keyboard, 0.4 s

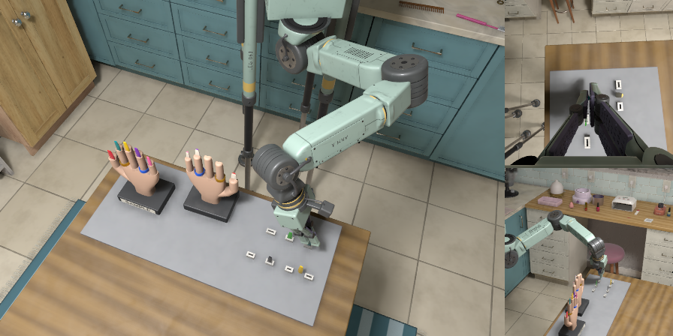R 140 843 394, 37 92 -16, -41 1 -91, 2. Camera 919, 1 82 57, 100 -1 0

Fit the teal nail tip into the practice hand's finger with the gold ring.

> a30 r42 w17 i2 e33 j7 x2
